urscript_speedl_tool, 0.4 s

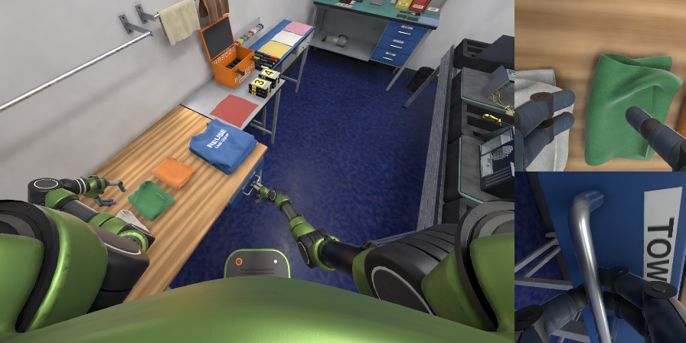R -30 958 450, -71 31 63, -23 -95 21, 0, tips 0 -6 141, 12 -3 142, -12 -1 141. L -644 742 295, 5 100 7, 54 -9 83, 46, tips 0 32 146, 12 -31 147, -12 -31 147. Base. Head 0 60. Camera 1681, 0 87 50, 100 0 0

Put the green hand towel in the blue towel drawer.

speedl(in_tool([-0.017, -0.029, -0.084, 0.00, 0.00, 0.00]), a=5) # right
rq_move(255) # right
set_thumb([0.000, -0.040, 0.024]) # right
set_index([0.000, 0.026, 0.017]) # right
set_middle([0.000, 0.024, 0.017]) # right
speedl(in_tool([0.000, 0.000, 0.000, 0.00, 0.00, 0.00]), a=5) # left
rq_move(162) # left
set_thumb([0.000, 0.000, 0.000]) # left
set_index([0.000, 0.000, 0.000]) # left
set_middle([0.000, 0.000, 0.000]) # left
set_base([0.000, 0.000, 0.000])
set_head([0.00, 0.00])
